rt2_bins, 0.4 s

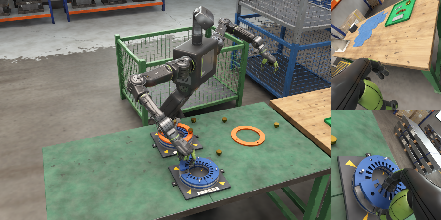R 312 -600 92, 1 -1 -100, 99 12 1, 43, tips 14 16 124, 24 74 126, 6 74 125, -10 43 56, -22 42 51. L 343 485 169, 1 1 -100, -99 -16 -1, 58, tips 15 -10 124, 24 -84 126, 7 -83 125, -10 -40 66, -21 -40 59. Base. Camera 977 -1740 1217, -48 70 -53, 83 56 -1

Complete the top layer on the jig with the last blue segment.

0 128 128 122 128 128 128 180 128 128 128 128 128 128 128 128 128 128 128 128 128 128 128 128 128 128 128 128 128 100 128 128 128 128 128 128 128 128 128 128 128 128 128 128 128 128 128 128
